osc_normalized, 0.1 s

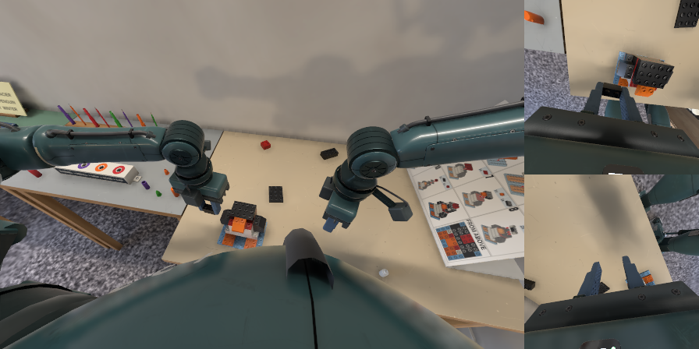R 342 -109 150, 0 0 -100, -94 33 0, 39. L 331 186 133, 0 0 -100, -10 -100 0, 31. Base. Head 10 50. Camera 105 13 560, 63 11 -76, 17 -99 0

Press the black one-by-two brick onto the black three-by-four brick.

[0.000, 0.000, 0.000, 0.000, 0.000, 0.000, 0.30, 0.017, -0.141, 0.017, 0.006, -0.008, 0.015, 0.99, 0.000, 0.000, 0.000, 0.000, 0.000]
